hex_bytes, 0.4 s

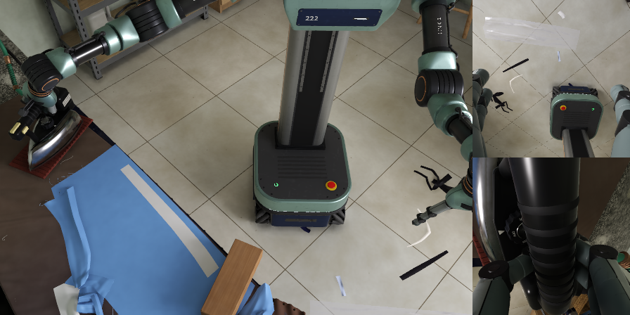R -573 920 870, -42 86 30, -83 -50 26, 0, tips 0 -5 143, 12 0 143, -12 2 144. L 516 935 509, 0 100 0, -100 0 2, 126, tips 0 75 145, 12 -74 147, -12 -74 147. Camera 1044, 0 80 60, 100 0 0

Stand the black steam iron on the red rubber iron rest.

8317B08758007FF801FF38008008008007F47FC8008008007FB8067FC800800801000800800800800800800800800800
